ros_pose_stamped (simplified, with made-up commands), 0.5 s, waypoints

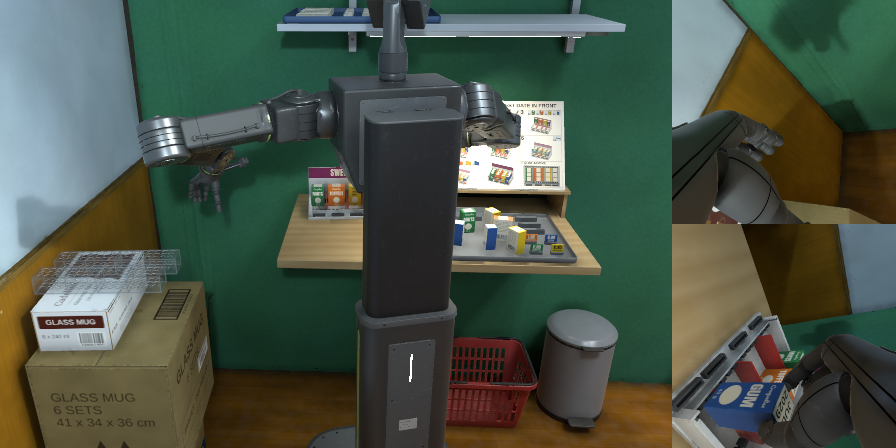R 554 -98 141, 49 -8 -87, 16 99 0, 15, tips 13 21 104, 13 58 105, 5 38 53, -8 34 48, -18 35 43. L 343 430 181, 0 0 -100, -90 -43 0, 81, tips 13 10 103, 18 -89 104, 3 -90 105, -11 -90 102, -24 -88 86. Base. Camera -1270 405 802, 90 -18 -40, -20 -98 0
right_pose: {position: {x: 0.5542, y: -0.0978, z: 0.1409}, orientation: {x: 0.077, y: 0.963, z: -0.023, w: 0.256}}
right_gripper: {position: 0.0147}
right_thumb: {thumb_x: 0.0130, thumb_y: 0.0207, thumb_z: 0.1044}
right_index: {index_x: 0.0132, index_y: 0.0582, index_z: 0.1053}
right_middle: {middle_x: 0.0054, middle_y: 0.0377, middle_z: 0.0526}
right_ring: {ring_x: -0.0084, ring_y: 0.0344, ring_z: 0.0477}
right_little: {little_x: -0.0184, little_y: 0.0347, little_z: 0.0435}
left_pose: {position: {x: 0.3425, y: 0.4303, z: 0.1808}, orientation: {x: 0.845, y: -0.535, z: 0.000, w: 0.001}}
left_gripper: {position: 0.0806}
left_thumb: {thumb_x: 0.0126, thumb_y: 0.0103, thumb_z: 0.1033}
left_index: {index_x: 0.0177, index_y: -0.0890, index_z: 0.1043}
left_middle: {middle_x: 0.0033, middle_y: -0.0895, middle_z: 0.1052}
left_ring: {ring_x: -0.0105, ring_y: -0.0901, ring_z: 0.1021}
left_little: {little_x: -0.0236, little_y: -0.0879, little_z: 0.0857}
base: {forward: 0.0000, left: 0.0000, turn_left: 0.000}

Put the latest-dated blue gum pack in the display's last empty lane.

right_pose: {position: {x: 0.6197, y: -0.1105, z: 0.1193}, orientation: {x: 0.098, y: 0.959, z: 0.038, w: 0.262}}
right_gripper: {position: 0.0003}
right_thumb: {thumb_x: 0.0139, thumb_y: 0.0330, thumb_z: 0.1014}
right_index: {index_x: 0.0148, index_y: 0.0460, index_z: 0.1022}
right_middle: {middle_x: 0.0054, middle_y: 0.0377, middle_z: 0.0525}
right_ring: {ring_x: -0.0084, ring_y: 0.0345, ring_z: 0.0474}
right_little: {little_x: -0.0181, little_y: 0.0347, little_z: 0.0435}
left_pose: {position: {x: 0.3421, y: 0.4297, z: 0.1811}, orientation: {x: 0.845, y: -0.535, z: 0.000, w: 0.001}}
base: {forward: 0.0000, left: 0.0002, turn_left: 0.000}
